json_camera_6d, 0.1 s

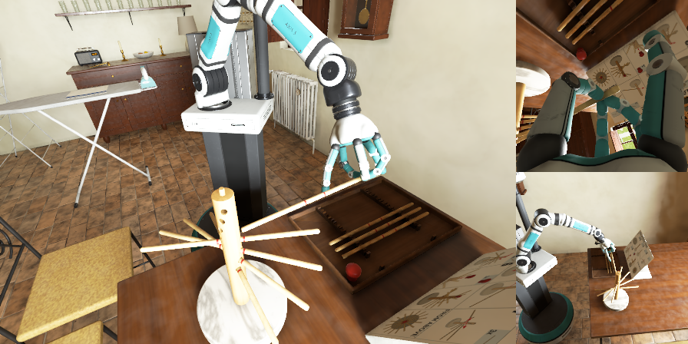R 245 17 573, 27 96 6, 35 -4 -94, 5, tips 0 -10 132, 89 -29 145, 6 9 132, -6 9 133, -89 -29 145. Base. Camera 589, -7 -83 -55
{"arm": {"position": [0.245, 0.017, 0.573], "rotation": [0.898, -0.274, 0.344, 0.347, -0.040, -0.937], "gripper": 0.005, "thumb": [0.000, -0.010, 0.132], "index": [0.089, -0.029, 0.145], "middle": [0.006, 0.009, 0.132], "ring": [-0.006, 0.009, 0.133], "little": [-0.089, -0.029, 0.145]}, "base": [0.000, 0.000, 0.000]}

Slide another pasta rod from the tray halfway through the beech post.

{"arm": {"position": [0.240, 0.019, 0.572], "rotation": [0.899, -0.272, 0.344, 0.347, -0.039, -0.937], "gripper": 0.000, "thumb": [0.000, 0.003, 0.122], "index": [0.090, -0.029, 0.145], "middle": [-0.004, -0.008, 0.113], "ring": [0.002, -0.004, 0.120], "little": [-0.089, -0.029, 0.145]}, "base": [0.000, 0.000, 0.000]}
